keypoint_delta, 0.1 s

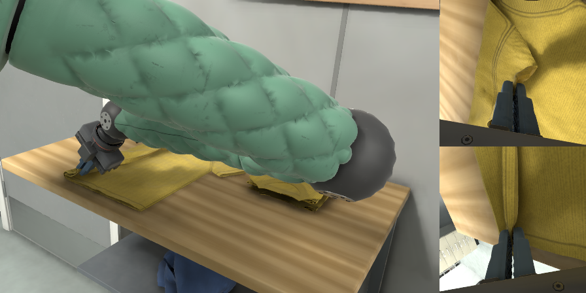R -305 431 896, -55 75 37, 62 66 -42, 4. L -60 407 1100, -55 75 37, 62 67 -42, 3. Base. Camera 1283, 2 37 93, 100 -5 0

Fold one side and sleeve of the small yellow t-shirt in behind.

R501506498497496503502502500 L503518497503502500498496503 B500500500
